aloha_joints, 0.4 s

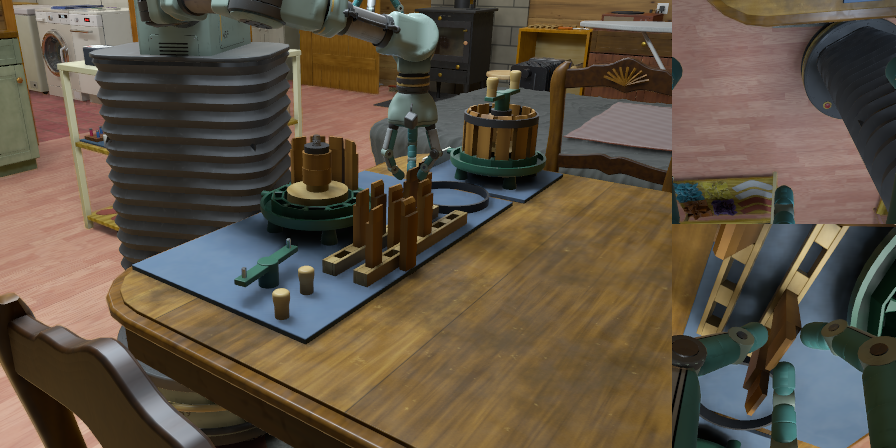R joints 95 43 -112 81 -109 85 38, 564 -317 831, 1 -1 -100, -90 44 -1, 28, tips 0 -22 147, 19 11 147, -19 11 147. L joints 119 44 -99 116 -103 111 -55, 413 198 1044, 0 0 -100, 0 -100 0, 142, tips 0 82 147, 71 -41 147, -71 -41 147. Torso joints 310. Base. Camera 664 -1477 1186, -19 91 -37, 98 20 -1
[2.069, 0.770, -1.733, 2.027, -1.798, 1.932, -0.966, 1.00, 0.000, 0.082, 0.147, 0.071, -0.041, 0.147, -0.071, -0.041, 0.147, 1.663, 0.758, -1.956, 1.415, -1.896, 1.488, 0.657, 0.20, 0.000, -0.022, 0.147, 0.019, 0.011, 0.147, -0.019, 0.011, 0.147, 0.310, 0.000, 0.000, 0.000]

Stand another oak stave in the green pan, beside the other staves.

[2.070, 0.770, -1.733, 2.027, -1.798, 1.932, -0.966, 1.00, 0.000, 0.082, 0.147, 0.071, -0.041, 0.147, -0.071, -0.041, 0.147, 1.663, 0.759, -1.956, 1.416, -1.896, 1.488, 0.657, 0.08, 0.000, -0.013, 0.147, 0.011, 0.006, 0.147, -0.011, 0.006, 0.147, 0.310, 0.000, 0.000, 0.000]
